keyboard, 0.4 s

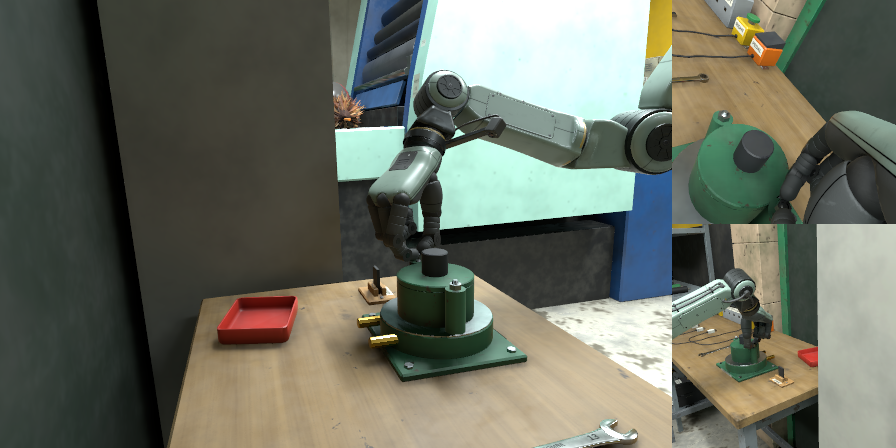R 106 194 631, 7 99 -7, -73 0 -68, 2, tips 22 40 129, 24 69 131, 8 54 76, -14 51 68. Camera 1110, -1 21 98, 100 5 0

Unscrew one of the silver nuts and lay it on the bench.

> r1 w1 e31 z9 thumb 0 -6 0 index -1 8 -1 middle 0 -1 6 ring 0 -1 5
